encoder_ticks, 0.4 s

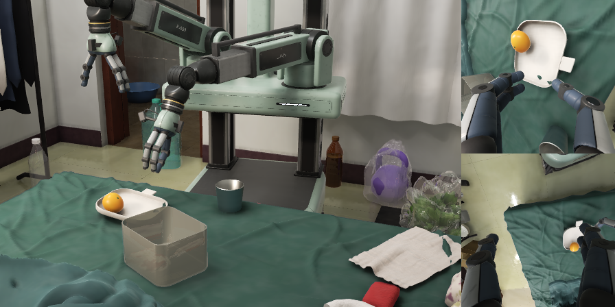R joints 24 112 55 0 -111 -99, 454 -352 288, 0 0 -100, 26 97 0, 126, tips 0 -75 146, 12 74 147, -12 74 147. L joints -30 87 111 -4 -59 31, 613 -144 115, 43 -19 -88, -90 -3 -44, 44, tips 0 31 146, 12 -30 147, -12 -30 147. Torso joints 272. Camera 1955 406 647, -92 -23 -33, -25 97 0
2323,3317,55,2048,782,919,126,0,-75,146,12,74,147,-12,74,147,1703,3037,111,2006,1377,2397,44,0,31,146,12,-30,147,-12,-30,147,272

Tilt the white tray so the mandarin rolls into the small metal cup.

2323,3317,55,2048,782,919,126,0,-75,146,12,74,147,-12,74,147,1642,3007,109,2022,1312,2386,44,0,32,146,12,-30,147,-12,-30,146,272
